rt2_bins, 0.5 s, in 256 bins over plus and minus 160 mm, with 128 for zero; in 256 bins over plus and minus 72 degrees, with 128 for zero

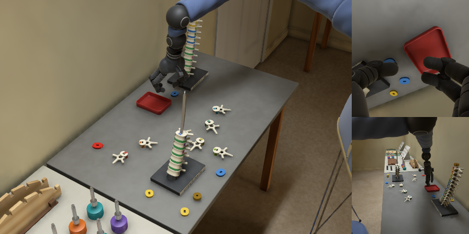R 796 -467 92, 15 -15 -98, 86 50 6, 40, tips 0 -32 159, 15 31 160, -15 31 161. Base. Camera 597 1093 1183, 8 -78 -62, -99 -11 0

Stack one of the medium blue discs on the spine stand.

0 161 60 103 133 132 79 187 128 128 128 128 128 128 128 128 128 128 128 128
